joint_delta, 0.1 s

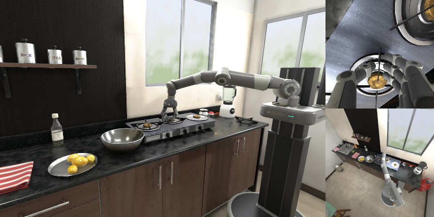R joints 44 75 -38 40 15 78 -41, 487 -666 956, 3 -12 -99, 65 -75 10, 19, tips 0 -23 176, 30 20 178, 0 19 178, -30 20 178. Torso joints 861. Base. Camera 1310 498 1346, -53 -82 -21, -84 54 1

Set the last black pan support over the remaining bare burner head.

R500500500501500500500503t500499500i500502500m500502500r500502500 B500500500
